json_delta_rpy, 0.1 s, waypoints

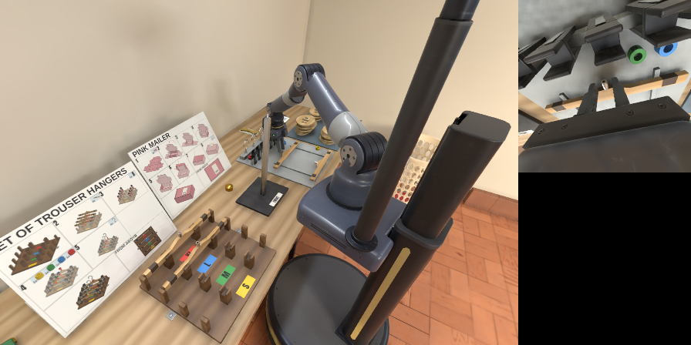R 561 -233 40, -25 -7 -97, 27 -96 0, 28. Base. Camera -173 708 776, 55 -58 -60, -71 -71 4

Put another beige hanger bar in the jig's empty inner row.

{"arm": {"position": {"x": -2.0, "y": -0.6, "z": -10.9}, "rotation": {"roll": -0.2, "pitch": -0.6, "yaw": 0.0}}, "base": {"forward": 0.1, "left": 0.4, "turn_left": 0.0}}
